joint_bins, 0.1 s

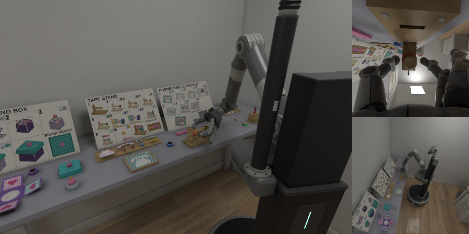R joints -15 35 -10 123 37 95 82, 387 270 76, -39 82 -42, -90 -43 1, 53, tips 0 -40 176, 30 105 171, 0 36 178, -30 107 170. Torso joints 656. Base. Camera -571 516 583, 91 -12 -39, -13 -99 -1

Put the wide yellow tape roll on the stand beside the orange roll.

127 120 125 128 125 126 132 91 128 128 128 128 131 126 128 128 128 128 131 125 128 128 128 128
